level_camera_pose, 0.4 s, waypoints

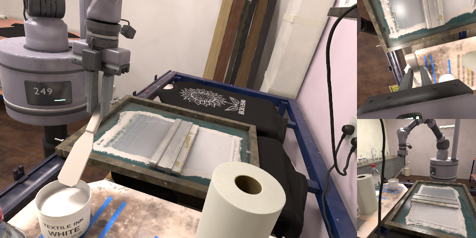R -147 256 505, -4 100 -5, 96 2 -28, 22. Camera 1469, 7 45 89, 99 -15 0
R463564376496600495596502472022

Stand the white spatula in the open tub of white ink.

R463563374499600496596500472000
